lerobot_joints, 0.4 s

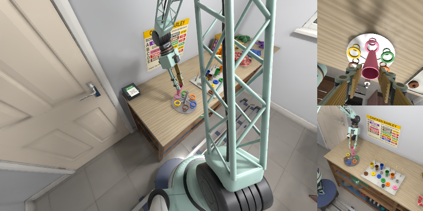R joints -11 37 110 -22 60 -24, 629 9 178, -32 -40 -86, 78 -63 0, 44. Torso joints 166. Base. Camera 52 205 736, 58 -4 -81, -7 -100 0
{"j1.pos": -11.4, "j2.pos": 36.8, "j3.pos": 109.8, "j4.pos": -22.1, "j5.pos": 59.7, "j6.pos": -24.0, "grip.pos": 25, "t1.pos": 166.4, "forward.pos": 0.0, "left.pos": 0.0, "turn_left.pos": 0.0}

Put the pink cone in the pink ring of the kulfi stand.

{"j1.pos": -11.5, "j2.pos": 38.4, "j3.pos": 109.9, "j4.pos": -22.1, "j5.pos": 58.5, "j6.pos": -23.6, "grip.pos": 19, "t1.pos": 166.3, "forward.pos": 0.0, "left.pos": -0.2, "turn_left.pos": 0.0}
